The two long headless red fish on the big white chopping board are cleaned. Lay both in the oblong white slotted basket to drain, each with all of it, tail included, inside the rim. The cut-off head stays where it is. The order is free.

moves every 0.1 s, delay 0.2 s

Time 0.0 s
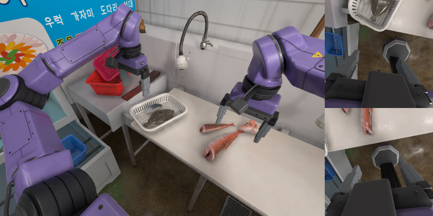C543 R555587317500600500579500439094e586532239 L477585364500600500579500439094e411562324

hold
R503500496 L509506498501501500500
R508500489 L524515495501502499500
R517500477 L540526491502504498500
R525500466 L552532489503505498500
R527500463 L551532489503505497500
R523499468 L542526490
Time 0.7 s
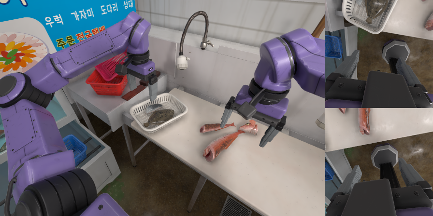C543 R558587312500600500579500439094e589532236 L486590363501600501577500436094e414562326

R518500475 L532520493502503497500e515509512
R514499480 L526517495e515522515
R513500481 L525517495502503498497e518533518
R513500483 L529519494501503498500e522541519
R512500484 L535522493502503498500e526542518
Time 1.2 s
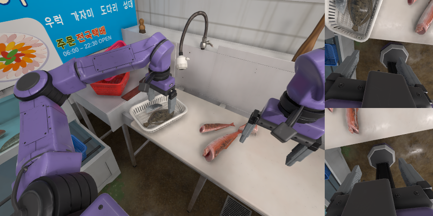C543 R567586300500600501579501439094e598530223 L502600359503600505574501433094e421563332

R510500486 L539526492502503497500e531543517
R506500491e503500492 L545530491502504497500e538545514
Re501498495 L551534489502505497500e545547511
L556537488502506497497e550546508
L559538488503506496500e550545502
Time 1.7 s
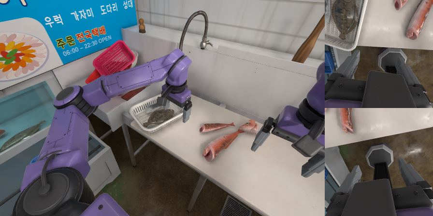C543 R571586294500600500579500439094e602530216 L518611356507600507570500429091e434580340

R501500499 L559538488504506496500e550540498
L559537487504506496500e549538493
R500500499 L559538487503505496500e549534490
L558537487503505496500e547530487
L553534489503505497497e543526485
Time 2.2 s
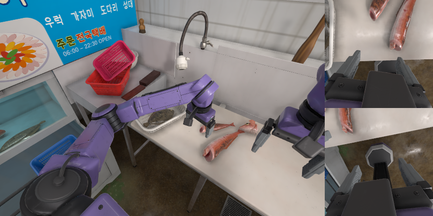C543 R571587294500600500579500439094e601530216 L543627351512599510564500423088e455599340

L545528490503505497497e536521485
L530518493
hold
hold
hold
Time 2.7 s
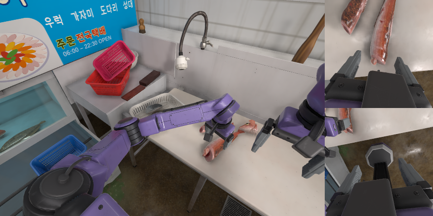C543 R571587294500600500579500439094e601530216 L562640346516598512559500420085e472610335

hold
hold
hold
L510512507
L519525514
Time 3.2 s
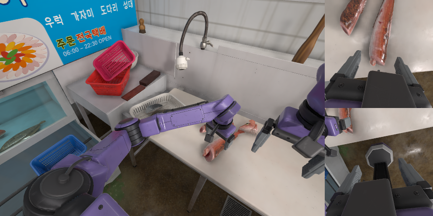C543 R571587294500600500579500439094e601530216 L563640346517598512559500419085e473610334

L524537518
L523541517
L517540513
L511535508
L505526504
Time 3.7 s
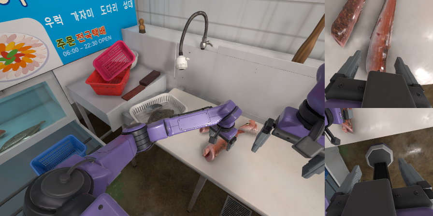C543 R571587294500600500579500439094e601530216 L570652352516598512559500419085e479613331

L502518502
hold
L500504500
hold
L500500499501500500460
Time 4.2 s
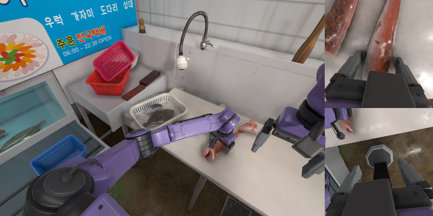C543 R571587294500600500579500439094e601530216 L572661354517598512559500419085e482617327

L500500500501500500460
L500500500500500500465
hold
hold
hold
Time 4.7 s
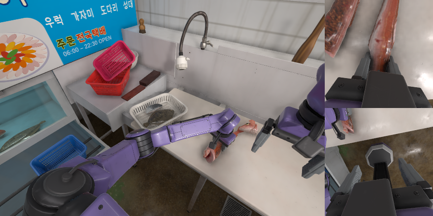C543 R571587294500600500579500439094e602530216 L572661354517598513559500419041e482617327

L495489496
L490477492500500500490
L488464491
L488456491500500500496
L490450493
L491447496
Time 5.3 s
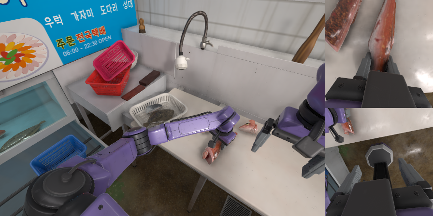C543 R571587294500600500579500439094e601530216 L570655352517598513559500419037e479615329

L486446502500501500500
L478448509500504500494
L465458520500507500500
L454471530500510501500
L447485538499511501500
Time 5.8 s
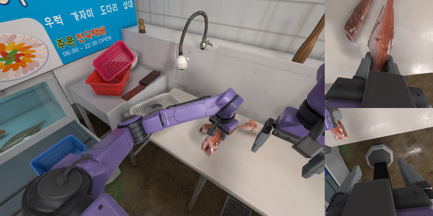C543 R571587294500600500579500439094e601530216 L564634351518598513558500419039e475606335

L445493542499512501500
L445498542500512500500
L445499542500512500500
L445499541500512500500
L444499542500512501500e459483499
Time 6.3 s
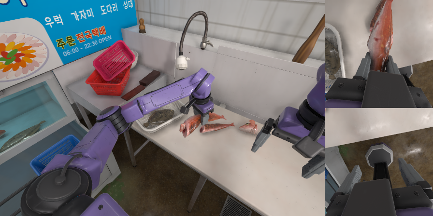C543 R571587294500600500579500439094e602530216 L543627366519598509544500410038e457601340

L445499542500512501500e461479498
L445499542500512501500e465478497
L445499541500512500500e470481496
L445499541501512500500e476484496
L447501539501511500500
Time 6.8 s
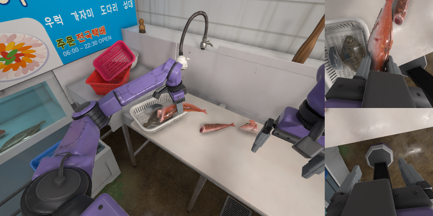C543 R571587294500600500579500439094e602530216 L520627385520598505527500404038e439594339

L451503537500510500500
L457505532500509500500
L464505527500508500500
L477503517501505501500
hold
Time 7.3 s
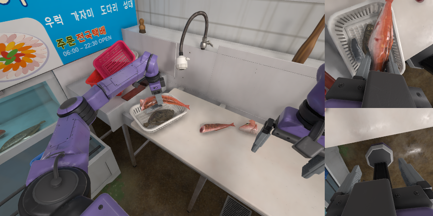C543 R571587294500600500579500439094e602530216 L498628401521598502510499401038e432589338

hold
L500499499
L500499499500500500500
hold
L500503499
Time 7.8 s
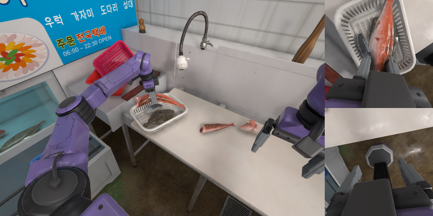C543 R571587294500600500579500439094e601530216 L492629406521598502506500400038e432589338

L499517499
L499533498500501500500
L498544498
L498547498
L497542499
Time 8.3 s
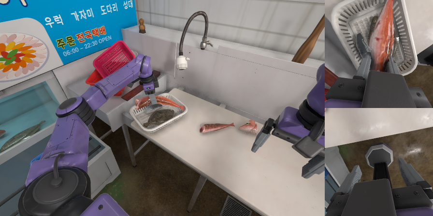C543 R571587294500600500579500439094e601530216 L492634406521598501506500400038e431590338

L498535499
L498525499500500500500
L499518499
L499510499
hold
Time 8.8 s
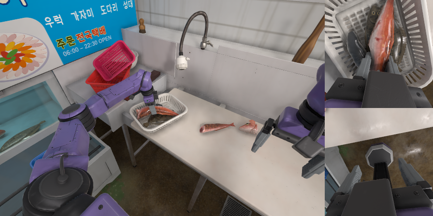C543 R571587294500600500579500439094e602530216 L491652405521598501505500400038e431596336

hold
hold
L500499500500500500522
hold
hold
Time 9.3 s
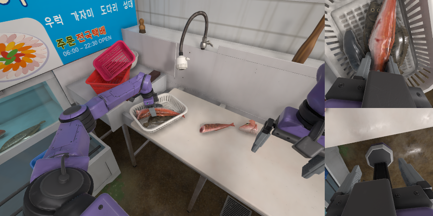C543 R571587294500600500579500439094e602530216 L491655405521598501505500400038e431597336

hold
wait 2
L498484500
L497466499e495491500
L500448498
L508444494500499500503
